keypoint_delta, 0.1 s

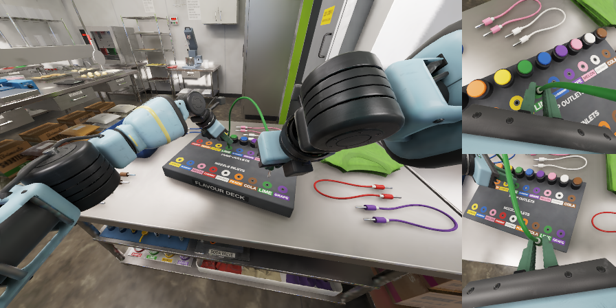R 95 227 265, -7 83 56, 99 -1 14, 14. L -11 327 524, 54 79 30, 48 0 -88, 14. Base. Head 0 37. Camera 1287, 0 60 80, 100 0 0

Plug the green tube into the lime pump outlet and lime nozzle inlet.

R500500500513500503486501499 L499517500493500511507501486 E499500
